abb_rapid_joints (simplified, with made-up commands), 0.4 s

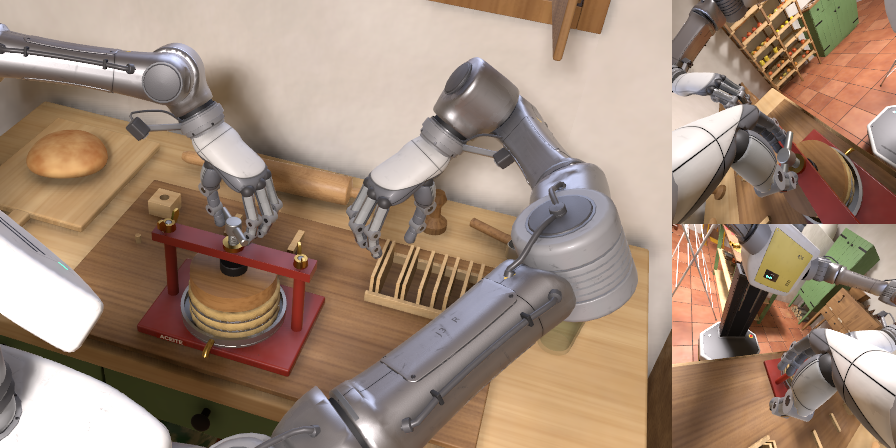R joints 104 60 -108 69 -28 94 65, 602 -222 222, 0 0 -100, -71 70 0, 43, tips 14 21 134, 25 81 135, 6 81 135, -11 81 131. L joints 104 52 -83 105 132 -53 -38, 569 5 196, 0 -1 -100, 20 98 -1, 38, tips 14 -23 134, 25 -78 135, 6 -78 135, -11 -79 131. Torso joints 655. Base. Camera -257 -379 929, 75 21 -62, 33 -94 7
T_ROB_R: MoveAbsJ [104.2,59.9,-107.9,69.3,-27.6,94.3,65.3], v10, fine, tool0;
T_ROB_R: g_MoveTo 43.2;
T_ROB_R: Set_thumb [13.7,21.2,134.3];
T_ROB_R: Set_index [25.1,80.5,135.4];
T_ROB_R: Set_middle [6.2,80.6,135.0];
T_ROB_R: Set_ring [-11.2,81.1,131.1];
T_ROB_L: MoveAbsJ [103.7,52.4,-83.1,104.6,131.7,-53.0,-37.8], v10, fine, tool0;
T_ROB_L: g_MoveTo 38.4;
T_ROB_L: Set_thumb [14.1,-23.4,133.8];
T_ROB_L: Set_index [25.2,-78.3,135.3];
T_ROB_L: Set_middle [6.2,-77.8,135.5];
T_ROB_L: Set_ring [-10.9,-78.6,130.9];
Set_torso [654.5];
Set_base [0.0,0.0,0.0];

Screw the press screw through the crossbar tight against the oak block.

T_ROB_R: g_MoveTo 43.0;
T_ROB_R: Set_middle [6.0,80.0,135.1];
T_ROB_L: MoveAbsJ [105.4,53.5,-85.5,107.3,128.9,-48.9,-30.6], v30, fine, tool0;
T_ROB_L: g_MoveTo 47.3;
T_ROB_L: Set_thumb [13.2,-18.5,133.8];
T_ROB_L: Set_index [26.9,-83.0,135.4];
T_ROB_L: Set_middle [6.2,-86.0,135.5];
T_ROB_L: Set_ring [-10.9,-86.8,130.9];
Set_base [0.0,0.1,0.0];
